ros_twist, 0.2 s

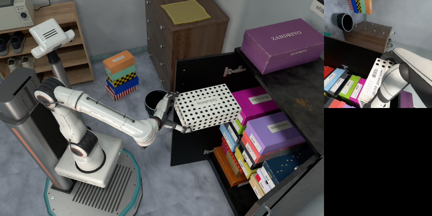R 520 203 904, 75 50 -44, -56 83 -1, 136, tips 22 -25 169, 30 159 170, 6 158 172, -17 164 163, -40 150 144. Base. Camera 635 -551 1870, -18 61 -77, 96 28 0

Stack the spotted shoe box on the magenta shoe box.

twist: {linear: {x: 0.052, y: 0.035, z: 0.005}, angular: {x: 0.00, y: 0.00, z: 0.00}}
gripper: {position: 0.136}
thumb: {thumb_x: 0.000, thumb_y: 0.000, thumb_z: 0.000}
index: {index_x: 0.000, index_y: 0.000, index_z: 0.000}
middle: {middle_x: 0.000, middle_y: 0.000, middle_z: 0.000}
ring: {ring_x: 0.000, ring_y: 0.000, ring_z: 0.000}
little: {little_x: 0.000, little_y: 0.000, little_z: 0.000}
cmd_vel: {linear: {x: 0.000, y: 0.000}, angular: {z: 0.00}}
